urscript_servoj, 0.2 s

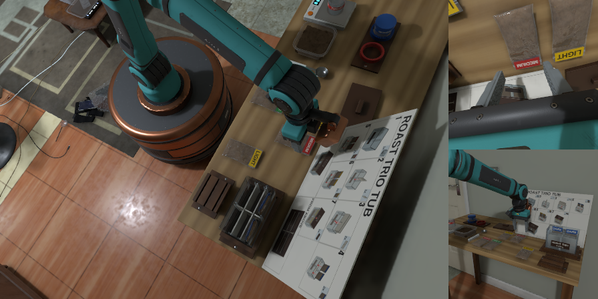R joints -24 10 99 2 60 -9, 727 313 842, 13 8 -99, -54 84 0, 66. Camera 984 97 1640, -39 1 -92, 45 87 -18
servoj([-0.4262, 0.1832, 1.7316, 0.0268, 1.0540, -0.1601])
rq_move(103)

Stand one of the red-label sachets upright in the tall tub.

servoj([-0.4331, 0.2082, 1.7317, 0.0244, 1.0786, -0.1511])
